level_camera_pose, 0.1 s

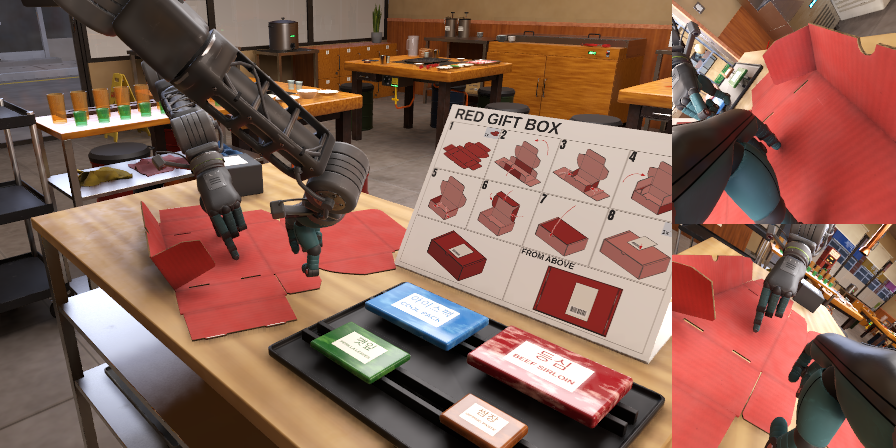R -60 400 831, -5 99 12, -34 -13 93, 29, tips 16 17 107, 16 77 108, 6 43 75, -10 41 66. L -209 429 988, 18 98 7, -41 1 91, 70, tips 15 12 122, 15 -102 124, 6 -44 74, -10 -40 66. Base. Camera 1262, 0 37 93, 100 1 0
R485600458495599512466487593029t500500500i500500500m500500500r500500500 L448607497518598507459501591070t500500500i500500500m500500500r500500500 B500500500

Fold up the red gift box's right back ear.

R485601458495599512466487593029 L447610498517598508459499591056t505495501i502511502
